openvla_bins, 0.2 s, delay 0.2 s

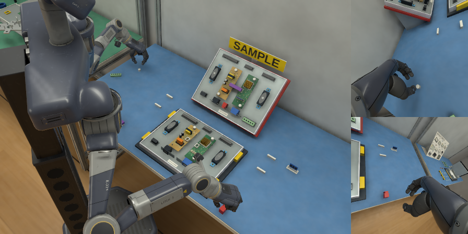R 170 300 1126, -1 69 73, 99 -9 10, 28, tips 15 25 124, 24 68 125, 6 69 125, -10 41 66, -21 39 59. L -201 -307 1808, -1 69 72, -100 -3 2, 24, tips 15 -27 124, 24 -67 125, 6 -67 125, -10 -40 67, -21 -40 59. Base. Camera 1978, 1 -68 -73

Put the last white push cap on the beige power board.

128 128 128 128 128 128 76 128 128 128 128 128 128 128 128 128 128 128 128 128 128 128 127 131 132 128 128 128 65 128 128 128 128 128 128 128 128 128 128 128 128 128 128 128 128 128 128
